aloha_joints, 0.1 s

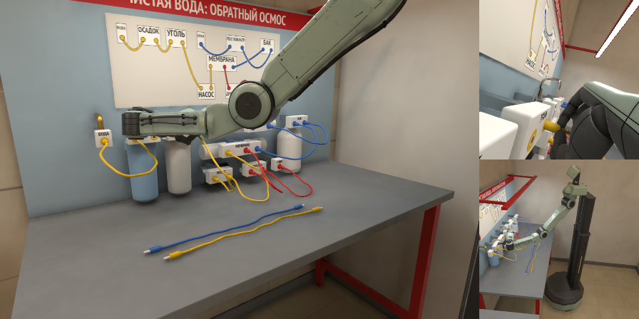R joints -20 40 47 -80 -106 118, 716 -34 236, 26 -69 -67, -26 -72 64, 0, tips 21 44 128, 25 66 130, 8 54 76, -14 51 68. Torso joints 733. Base. Camera -41 609 396, 64 -73 -24, -76 -65 -1
[-0.347, 0.698, 0.816, -1.396, -1.856, 2.057, 0.00, 0.021, 0.044, 0.128, 0.025, 0.066, 0.130, 0.008, 0.054, 0.076, -0.014, 0.051, 0.068, 0.733, 0.000, 0.000, 0.000]

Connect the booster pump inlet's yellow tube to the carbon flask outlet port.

[-0.349, 0.693, 0.829, -1.398, -1.858, 2.047, 0.00, 0.023, 0.044, 0.127, 0.025, 0.068, 0.128, 0.008, 0.053, 0.084, -0.014, 0.049, 0.075, 0.733, 0.000, 0.000, 0.000]
